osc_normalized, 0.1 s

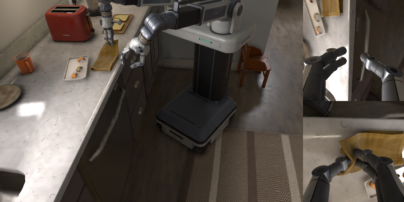R 534 -279 991, 15 11 -98, 81 56 19, 1, tips 0 -10 145, 12 7 146, -12 8 147. L 667 21 1040, 29 -49 -82, -42 70 -57, 27, tips 0 22 145, 12 -21 146, -12 -21 146. Camera 1281 789 1682, -51 -53 -68, -67 74 -7

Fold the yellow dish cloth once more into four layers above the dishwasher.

[0.046, 0.023, 0.023, 0.034, -0.055, 0.021, 1.00, 0.000, 0.000, 0.000, 0.000, 0.000, 0.000, 0.000, 0.000, 0.000, 0.000, 0.000, 0.000, 0.000, 0.000, 0.000, 0.58, 0.000, 0.000, 0.000, 0.000, 0.000, 0.000, 0.000, 0.000, 0.000]
